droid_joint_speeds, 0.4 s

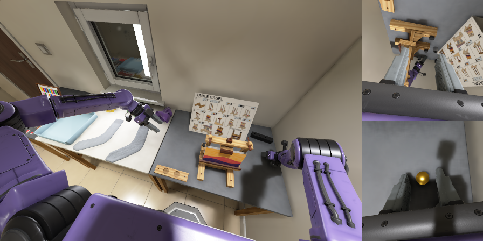R joints 90 11 -25 66 -80 33 -116, 594 -464 20, 50 0 -86, 0 -100 0, 44. L joints 130 64 33 106 -19 -59 -66, 479 227 275, 3 -65 -76, 100 2 1, 46. Torso joints 817. Base. Camera 125 18 788, 63 15 -77, 23 -97 0

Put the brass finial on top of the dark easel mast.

[0.00, 0.00, 0.00, 0.00, -0.02, 0.01, 0.02, 0.96, 0.00, 0.00, 0.00, 0.00, 0.00, 0.00, 0.00, 0.51, 0.000, 0.000, 0.000, 0.000]
